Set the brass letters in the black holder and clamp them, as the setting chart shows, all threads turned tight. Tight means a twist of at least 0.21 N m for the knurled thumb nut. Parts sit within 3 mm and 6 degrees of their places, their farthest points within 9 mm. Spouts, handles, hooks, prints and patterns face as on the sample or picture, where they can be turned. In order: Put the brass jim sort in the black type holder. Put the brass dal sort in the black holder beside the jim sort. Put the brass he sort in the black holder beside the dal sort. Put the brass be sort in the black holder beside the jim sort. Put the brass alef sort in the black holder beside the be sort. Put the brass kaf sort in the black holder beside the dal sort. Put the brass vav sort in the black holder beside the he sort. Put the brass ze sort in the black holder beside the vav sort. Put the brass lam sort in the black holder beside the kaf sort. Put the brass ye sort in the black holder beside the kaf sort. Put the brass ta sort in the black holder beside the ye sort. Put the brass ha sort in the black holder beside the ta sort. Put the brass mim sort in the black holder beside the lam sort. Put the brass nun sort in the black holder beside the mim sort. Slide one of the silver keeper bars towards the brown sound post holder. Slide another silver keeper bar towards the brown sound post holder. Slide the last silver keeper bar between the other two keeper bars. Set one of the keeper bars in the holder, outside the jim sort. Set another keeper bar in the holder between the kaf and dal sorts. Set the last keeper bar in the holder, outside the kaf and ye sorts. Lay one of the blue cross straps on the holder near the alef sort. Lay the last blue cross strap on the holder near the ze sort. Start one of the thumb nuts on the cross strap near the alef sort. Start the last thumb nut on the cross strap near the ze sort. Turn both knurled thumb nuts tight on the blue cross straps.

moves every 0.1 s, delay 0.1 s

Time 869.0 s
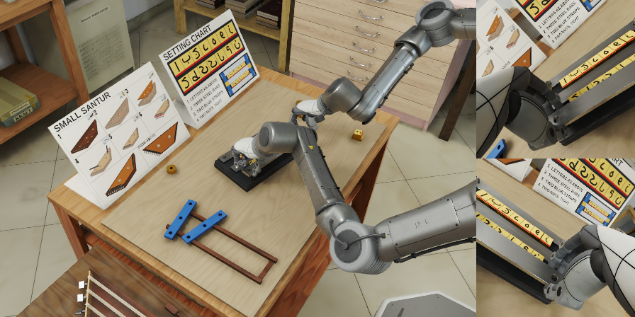C545 R550740518500600499432501573022t516533633i526570635m507570634r489547560e641657540 L508740479500600500568500427022t516466634i526429635m507429635r489453560e564699382

R501504499t499535485 L502504500500500501500t502462482
R501504499t499535485 L502504500t502462482
R502504498t500535485 L503504500t502462482
R502504498t500535485 L503503500t502462482
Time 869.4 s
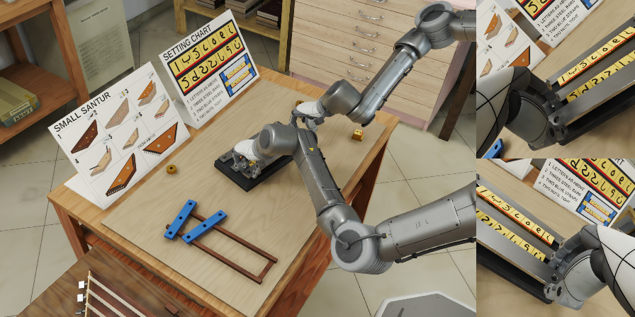C545 R550742518500600500432500573022t516533633i526570635m507570634r489547560e641659539 L508742479500600500568500427022t516466634i526429635m507429635r489453560e565700382

R501504498t500535485 L502503499t502462482
R501504499t500535485 L502504499t502462482
R501503499t500535485 L502504500t502462482
R501503499t500535485 L502504500t502462482
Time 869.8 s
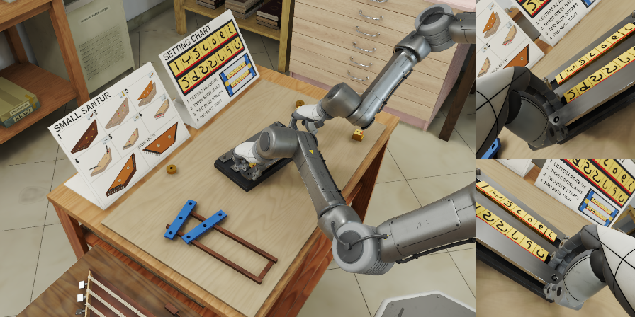C545 R550745518500600500432500573022t516533633i526570635m507570634r489547560e641660538 L508745479500600500568500427022t516466634i526429635m507429635r489453560e566701382

R501503499t500535485 L502503500t502462482
R501503499t500535485 L502502500t502462482
Rt500535485 Lt502462482
Rt500535485 Lt502462482
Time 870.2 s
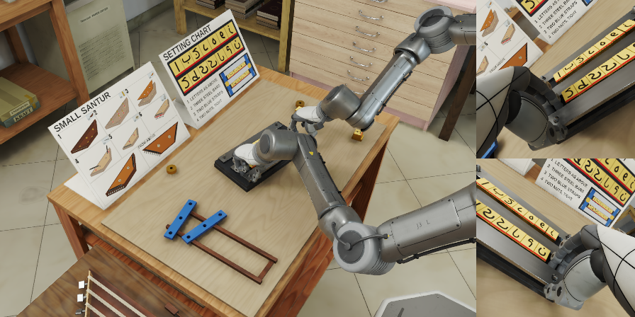C545 R550746518500600500432500573022t516532633i526570635m507570634r489547560e641661538 L508746479499600500568500427022t516467634i526429635m507429635r489453560e566701382

Rt500535485 L502501500t502462482
Rt500535485 Lt502462482
R502501498500500500500t499521493i499489496m499490496 Lt500478492i498510497m499510496
Rt500502500i500499500m500499500 Lt500498500i500501500m500501500
R501500499t500499500i500501500m500501500 L502500499t500501500i500499500m500499500
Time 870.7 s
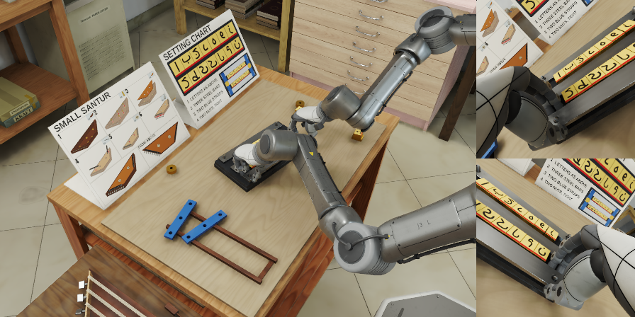C545 R550746518500600501432499573023t515531634i526571634m507571635r489547560e641661538 L508746479499600500568501427023t515468634i525429635m507429635r489453560e566701382

R501499499 L502499499
R501497499t500500499i500501500m500501500 L501497499t500499499i500498500m500499500
R502493499i500501500m500501500 L501493499m500499500
R502487500t500498500i500502500m500502500e498491503 L501487499t500502499i500497500m500497500
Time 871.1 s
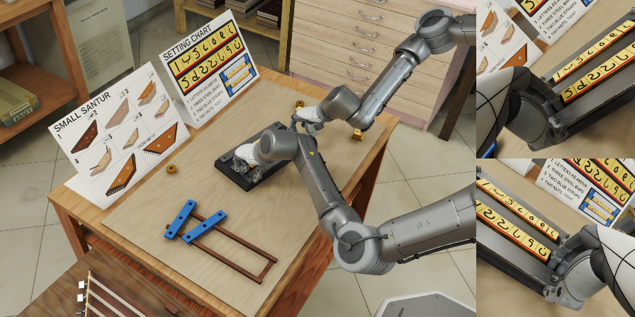C545 R550745518500600500432500573026t515530633i526572635m507572635r489547560e641661538 L508746479500600500568500427026t515470634i526427635m507427635r489453560e566701382

R502480500t499497500r500499502e498486505 L501480499r500501502
R501475499r500498505e498485505 L501475499t499504500i500499500m500499500r500502505
R501474499r500497507e499486505 L501474500r500501506
R501478500t500499501r500498507e499488504 L501478499t500502501r500501506
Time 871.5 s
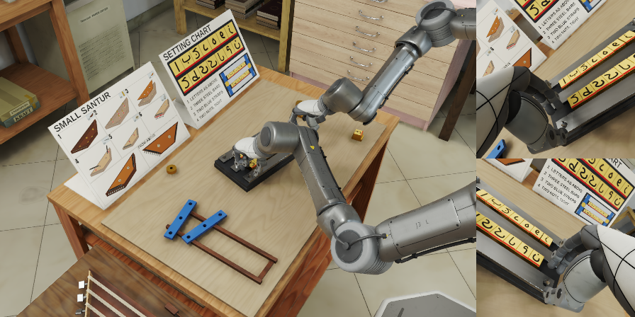C545 R550737518500600500432500573031t515527633i526574635m507574635r489545564e641654541 L508737479499600500568500427031t515472633i526425635m507425635r489455564e563699382

R500485500i500500501r500499505e498492502 L500486499r500501505
R501492499r500500503e498496500 L500492499r500502504
Rr500500502 Lr500501503
hold
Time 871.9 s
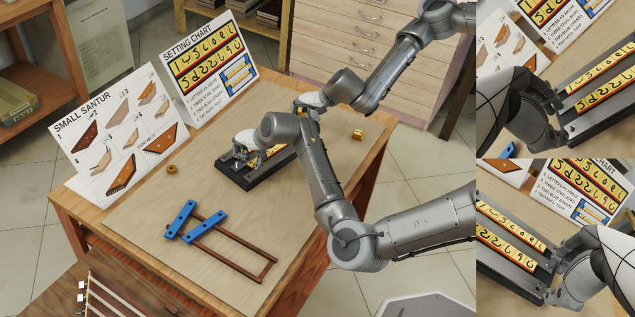C545 R550732518500600500432500573032t515527634i526574636m507574635r489543570e641652542 L508732479500600500568500427032t515474634i526425635m507425635r489456570e562697382

R501499500
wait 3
L502499500
hold
hold
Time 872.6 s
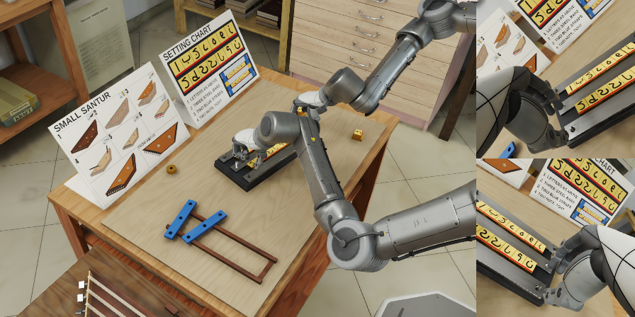C545 R550732518500600500432500573031t515527634i526574636m507574635r489543571e641652542 L508732479500600500568500427032t515474634i526425635m507425635r489456571e562698382

hold
L501498499
hold
Re498502500 Le496501502
Re499504501 Le495504502
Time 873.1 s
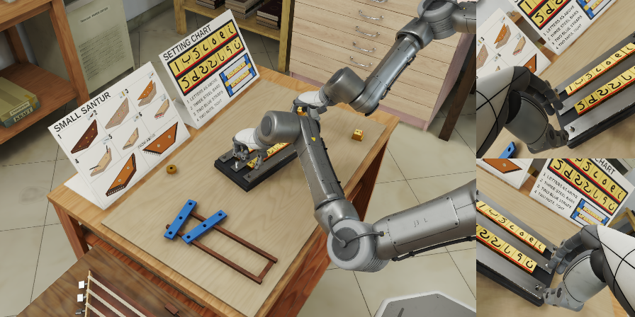C545 R550732518500600500432500573031t515527634i526574636m507574635r489543571e641652542 L508732479500600500568500427032t515474634i526425635m507425635r489456571e562698381

Re499505501 Le495506503
Re499504501 L501497500e495506503
R501498499e499505502 Le495508504
Re499506502 Le495509504
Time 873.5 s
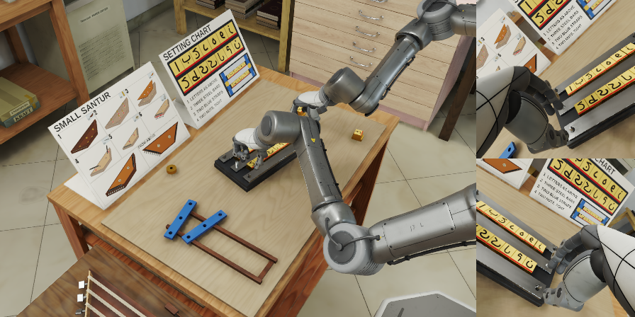C545 R550732518500600500432500573031t515527634i526574636m507574635r489543571e641654543 L508732479500600500568500427032t515474634i526425635m507425635r489456571e560701382

Re499507502 Le494510504
Re499507502 Le493511504
Re499508503 Le493512505
Re499508502 Le493512505
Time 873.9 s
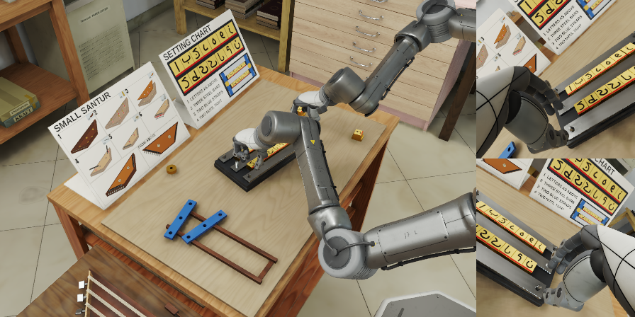C545 R550732518500600500432500573031t515527634i526574636m507574635r489543571e642657545 L508732479500600500568500427032t515474634i526425635m507425635r489456571e558707382

Re499508502 Le493512505
Re499509502 Le493512506
Re499509502 Le493512506
Re499509502 Le493512506
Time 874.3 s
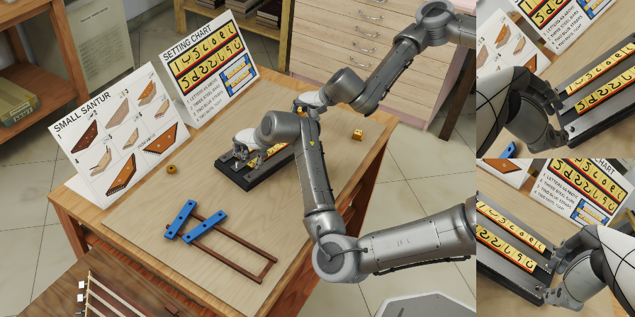C545 R550731518500600500432500573031t515527634i526574636m507574635r489543571e642660546 L508732479500600500568500427032t515474634i526425635m507425635r489456571e555713383

Re499509501 Le493512506
Re499509501 Le493511506
Re499509501 Le493511506
Re499509501 Le493511506
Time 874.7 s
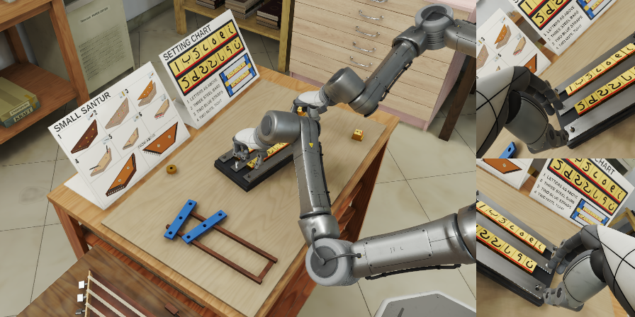C545 R550731518500600500432500573031t515527634i526574636m507574635r489543571e642664547 L508732479500600500568500427032t515474634i526425635m507425635r489456571e552718385

Re499509501 Le493511507
Re499508500 Le494510506
Re499507500 Le495508506
R501500500e499507500 L501499500e496506505
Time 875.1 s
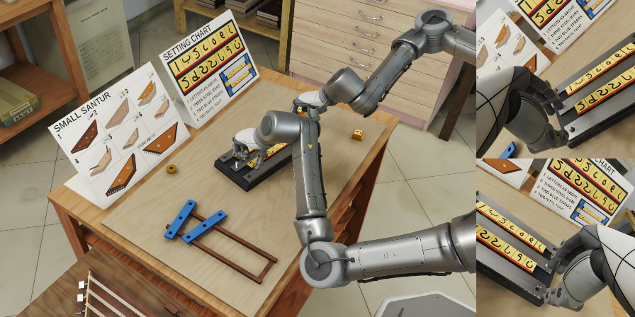C545 R550731518500600500432500573031t515527634i526574636m507574635r489543571e643667548 L508731479500600500568500427032t515474634i526425635m507425635r489456571e550723387

Re499506500 Le497505504
Re499505499 L501500499e497504504
Le498503503
hold
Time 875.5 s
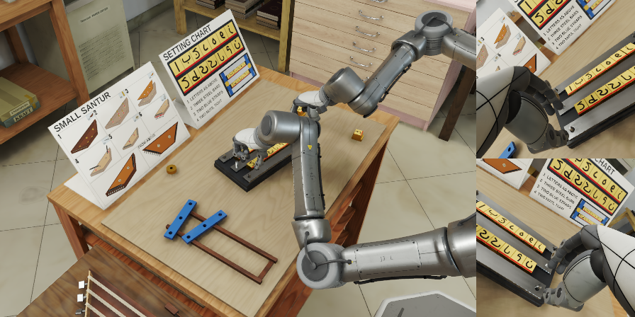C545 R550732518500600500432500573031t515527634i526574636m507574635r489543571e643669548 L508732479500600500568500427032t515474634i526425635m507425635r489456571e549725388

hold
hold
hold
Le495496497
L501499500e484483486
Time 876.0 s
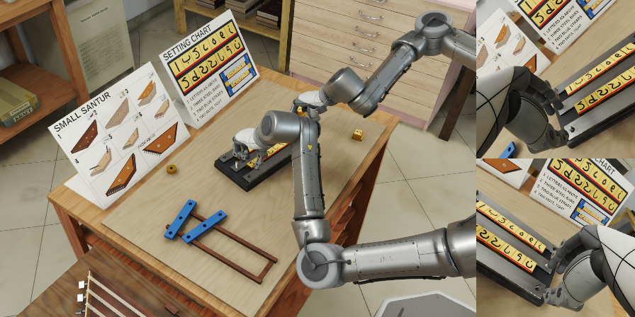C545 R550732518500600500432500573031t515527634i526574636m507574635r489543571e643669548 L508732479500600500568500427032t515474634i526425635m507425635r489456571e548725387

Le475469477
Le474461475
Le476458478
Le479456481
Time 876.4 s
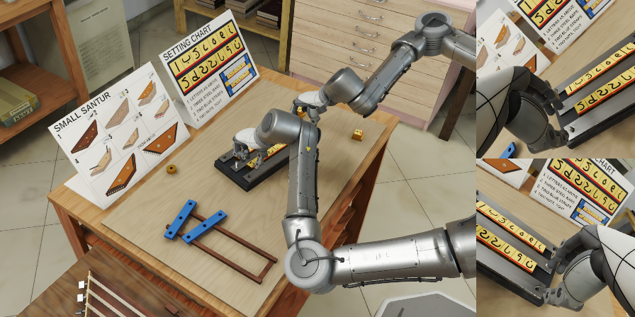C545 R550731518500600500432500573031t515527634i526574636m507574635r489543571e643669548 L508732479499600499568500427032t515474634i526425635m507425635r489456571e537709377

Le482455484
Le484452488
Le487452492
Le491455494
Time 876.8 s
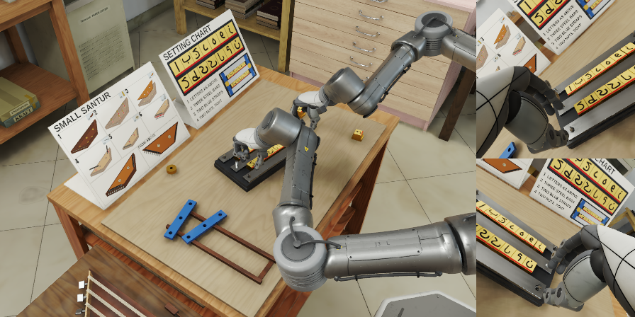C545 R550732518500600500432500573031t515527634i526574636m507574635r489543571e643669548 L508732479499600499568500427032t515474634i526425635m507425635r489456571e530689371

Le495469498
hold
hold
hold
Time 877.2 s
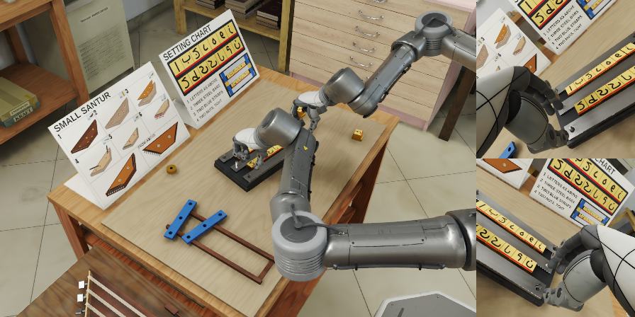C545 R550732518500600500432500573031t515527634i526574636m507574635r489543571e643669548 L508732479500600500568500427032t515474634i526425635m507425635r489456571e529681371

hold
R505497500t500499500i500502500m499502501 L499499496t500502500i500497500m500497500
R511495502t499496500i500505500m499505501 L495500492t499504500i500495500m500496500
R520490504m500505500 L489500483500501499500
R529486506 L482500474e500494478
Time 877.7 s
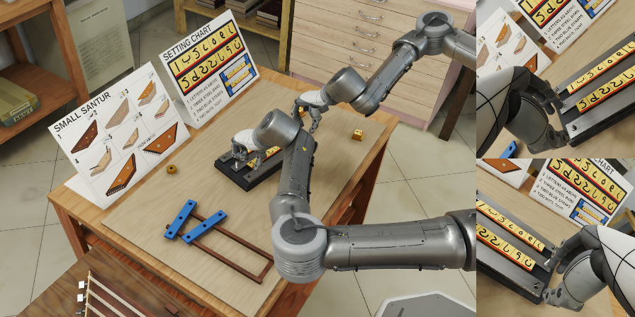C545 R553730519500600500432500573037t514524634i526577636m507577636r489543571e647668550 L507732477500600500568500427038t514476634i526422635m507422635r489456571e529681367

R533485507 L475500465e501493471
R532486507 L471500459e502493469
R524489505 L469501456
R514493503 L467501456
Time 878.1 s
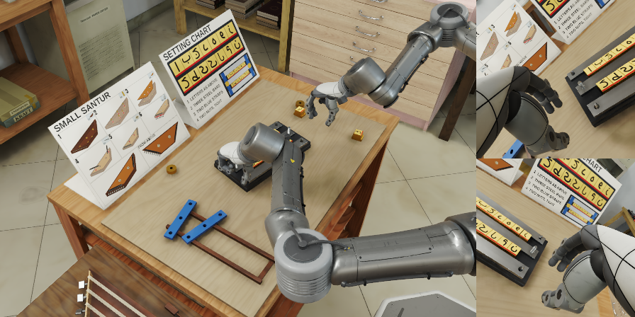C545 R566724521499600501432499573040t514523634i526579636m507579635r489543571e658664555 L495732461501600500567500426040t514477634i526420635m507421635r489456571e530677353

R506497501 L467501456
L469501458
L474503463
L479505470e504497487
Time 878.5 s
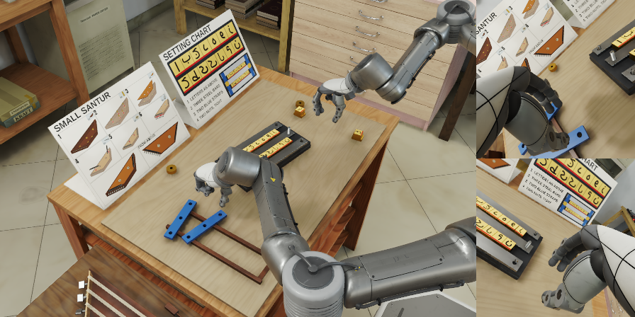C545 R568723522500600500432500573040t514523634i526579636m507579635r489543571e659663555 L481733443501600500567499426040t514477634i526420635m507421635r489456571e533675341

L486512480e502500494
L493517489
L498516496
L500509499
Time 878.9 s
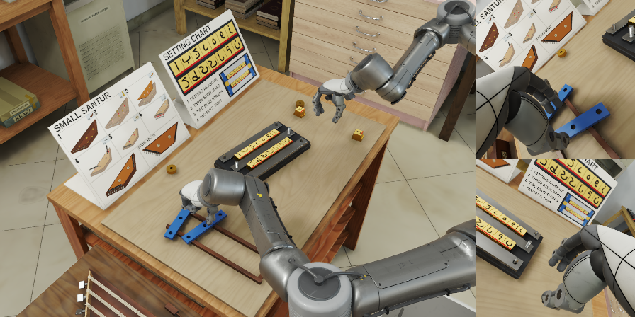C545 R568723522500600500432500573040t514523634i526579636m507579635r489543571e659663555 L475739435501600500567499426040t514477634i526420635m507421635r489456571e533676338

L502504500
hold
hold
L501499500500501500500
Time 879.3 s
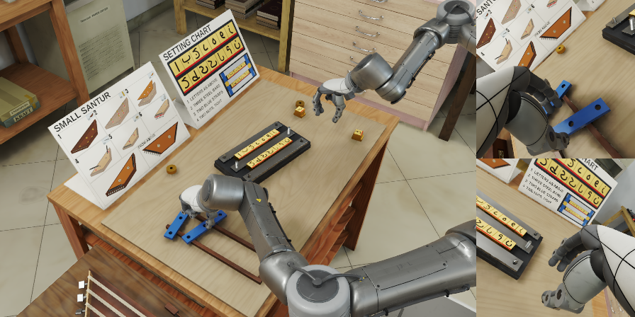C545 R568723522500600500432500573040t514523634i526579636m507579635r489543571e659663555 L475741435501600500568499426040t514477634i526420635m507421635r489456571e533677338

hold
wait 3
R502499500
R503499501
hold
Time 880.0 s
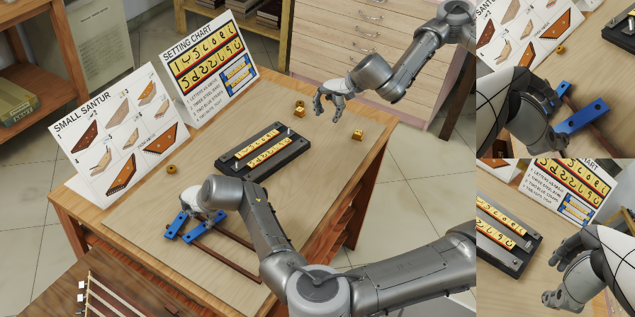C545 R568723522500600500432500573040t514523634i526579636m507579635r489543571e659663555 L475741435501600500567499426040t514477634i526420635m507421635r489456571e533677339

hold
hold
L501505500500499501500t500497500i500502500m500503500
L501512500t500496500i500501500m500501500
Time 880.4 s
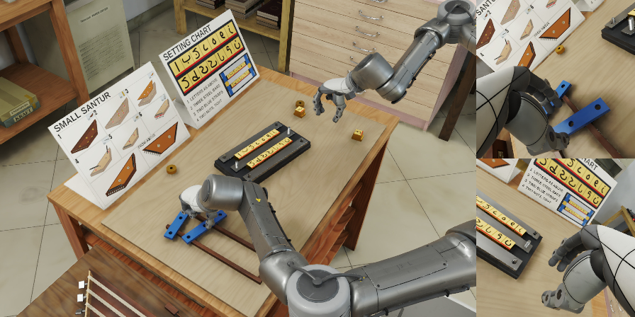C545 R568723522500600500432500573040t514523634i526579636m507579635r489543571e659663555 L475742435501600500567499426040t514477634i526420635m507421635r489456571e533677339

L502516501t501487498i499505500m500505499r500500498
L502516501500500501500t500498500i500501500m500502500r500500501
L501513500t500498500i500504500m500504500r500500501
L501508500t500500501i500504500m500503501
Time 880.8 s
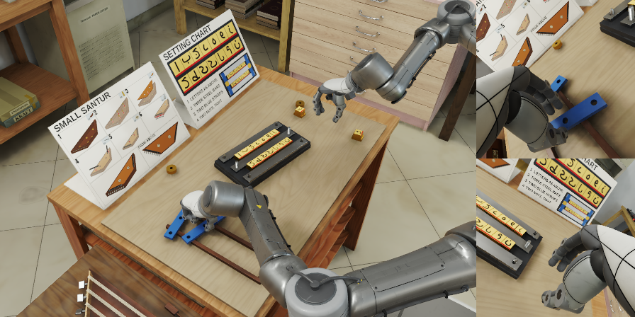C545 R568723522500600500432500573040t514523634i526579636m507579635r489543571e659663555 L475749435500600500567500426029t515470633i525424635m507425635r489456571e534682339

L502503500m500504500
Lt500497500i500504500m500504500
Lt501496500i500504500m500505500
L501499500t500501500i500504500m500499500
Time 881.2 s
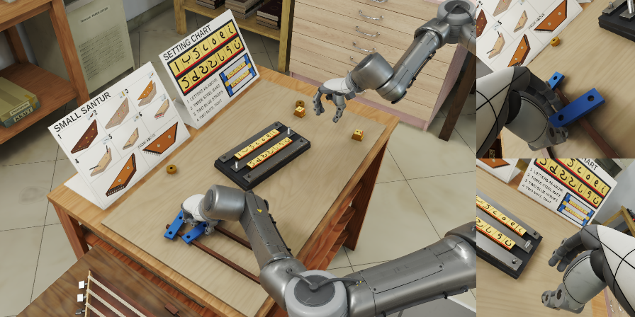C545 R568723522500600500432500573040t514523634i526579636m507579635r489543571e659663555 L475750435499600500568500426024t515469634i525429635m507430635r489456572e534682339

Lt500499500i500499500m500501500
Lt501488497i500504499m499506498r500500498
Lt502477493i499509497m499511496r500500497
L501498500t503472490i498513496m499514494r500500497
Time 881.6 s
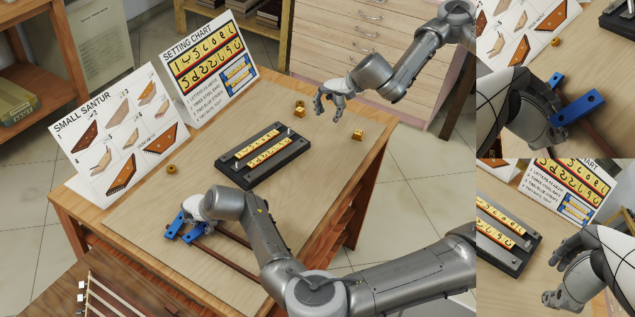C545 R568723522500600500432500573040t514523634i526579636m507579635r489543571e659663555 L475750435499600500568500426022t515468634i526430635m507430635r489456570e534682339

L501493500t503473490r500500497
L502486500t502473490i498514496m500514494r500500497
L503474503500498500500t502474490r500500497
L504465507500494500500t502474490r500500497
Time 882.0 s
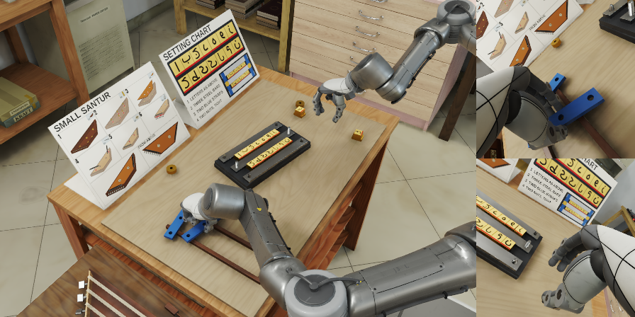C545 R568723522500600500432500573040t514523634i526579636m507579635r489543571e659663555 L475747435500600500568500427020t516467634i525431635m507431635r489456566e534680339

L509467517500486500500t502473490r500499497
L514476526500478500500t502474490r500499497
L517486536500470500500t502474490r500499497
L520494541500465500500t502473490e491513554
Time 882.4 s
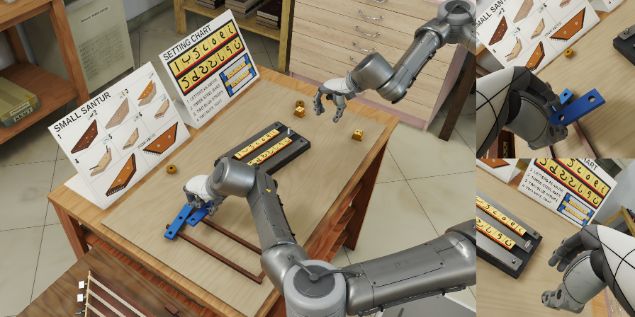C545 R569723522500600500432500573040t514523634i526579636m507579635r489543571e659663555 L479735444500600500584500446020t516467634i525431635m508431635r489455563e531680348

L522497544500463501500t502474490r500499498e493512565
L522498544499463501500t502474490e497512574
L521499544499463500500t502474490r500499499e503512579
L521499544499463500500t502474490e510510581
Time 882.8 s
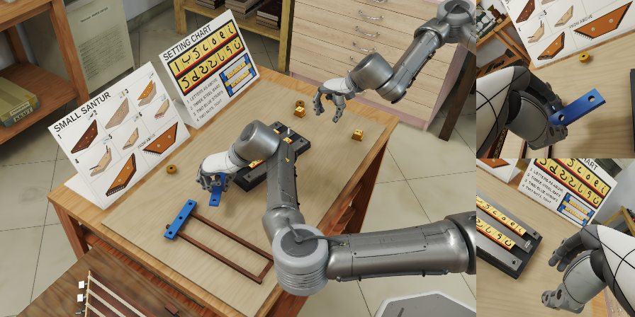C545 R568723522500600500432500573040t514523634i526579636m507579635r489543571e659663555 L487735462500600500600500498020t516467634i525431635m508431635r489454560e530685376

L522499544499463500500t502474490e518509583
R501499499 L522498543499464501500t502474490e525505582
L520498538499468501500t502474490e529501575
L517499530499473500500t502474490e531500564
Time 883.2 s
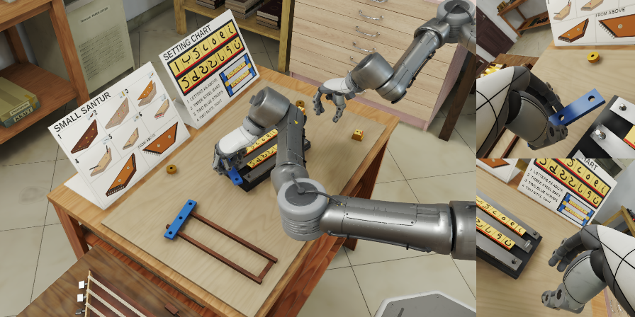C545 R568723522500600500432500573040t514523634i526579636m507579635r489543571e659663555 L496735480500600500587500549020t516467634i525431635m508431635r489454560e539687409

L512500519500482500500t502474490e524499543
L507501509500491501500t502474490
L502503502t502474490
L500505499t502474490
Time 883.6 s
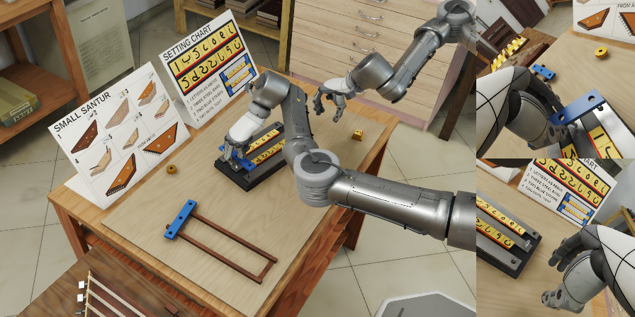C545 R569723522500600500432500573040t514523634i526579636m507579635r489543571e659663555 L500735488500600499573501568020t516467634i525431635m508431635r489454560e545687420

L501504498t502474490
Lt502474490
Lt502474490
Lt502474490
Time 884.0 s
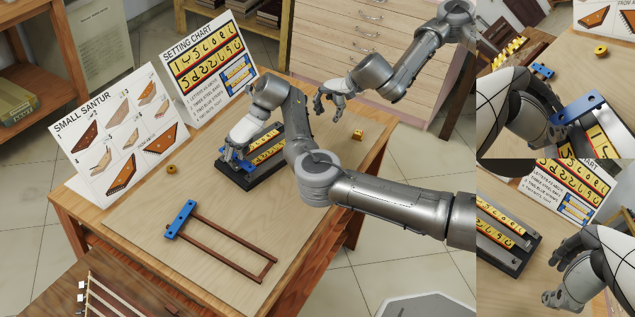C545 R569723522500600500432500573040t514523634i526579636m507579635r489543571e659663555 L499737488500600499574501568020t516467634i525431635m508431635r489454560e545688420

Lt502474490
Lt502474490
Lt502474490
L501498498t502474490
Lt502474490
L501498498500499500500t502474490
Lt502474490
Lt501474490
L500500498t501474490
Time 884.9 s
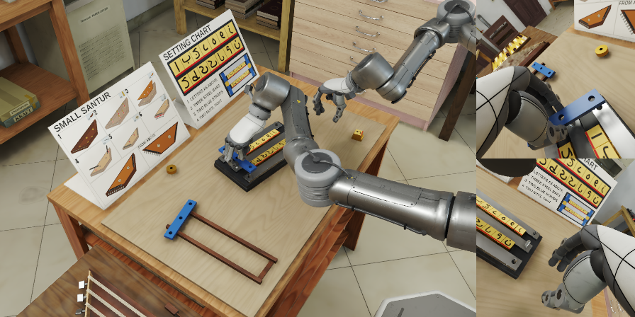C545 R569723522500600500432500573040t514523634i526579636m507579635r489543571e659663555 L499737488500600499573501568020t516467634i525431635m508431635r489454560e546688420

L500501498501499500500t501474490
L500503499501498500500t501474490
L501504499t501474490
L501504499t501474490
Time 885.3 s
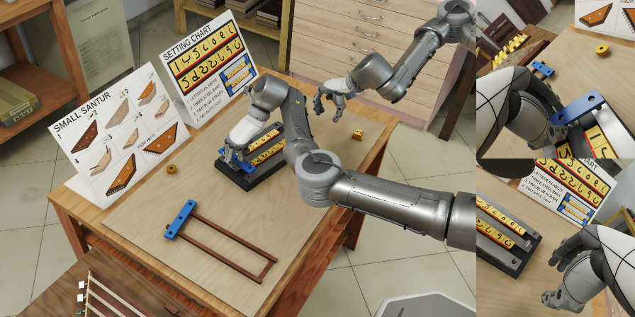C545 R569723522500600500432500573040t514523634i526579636m507579635r489543571e659663555 L499739488500600500572500570020t516467634i525431635m508431635r489454560e546688421

L501504498t501474490
L501504498t501474490
L501504498t501474490
L501504498501500500500t501474490
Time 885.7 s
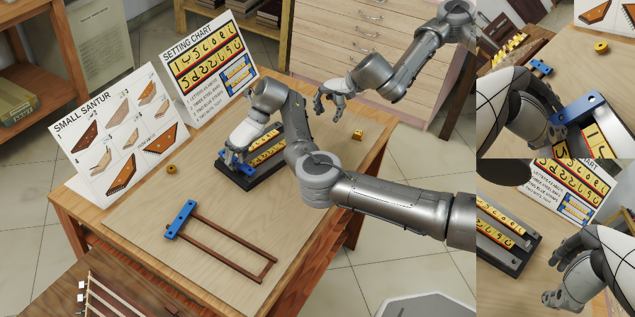C545 R569723522500600500432500573040t514523634i526579636m507579635r489543571e659663555 L499741488500600500572500570020t516467634i525431635m508431635r489454560e547690421

L501504498t501474490
L500503498t501474490
L500503498t501474490
L501502499t501474490
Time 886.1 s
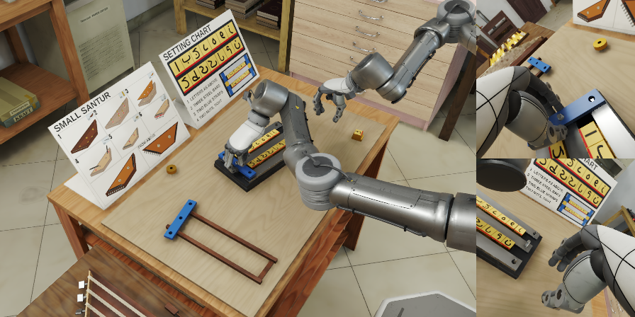C545 R569723522500600500432500573040t514523634i526579636m507579635r489543571e659663555 L499743488500600500572500570020t516467634i525431635m508431635r489454560e547691421

L501501499t501474490
Lt501474490
L501499498t501474490
Lt501474490
Lt500487496i499507498m499507497
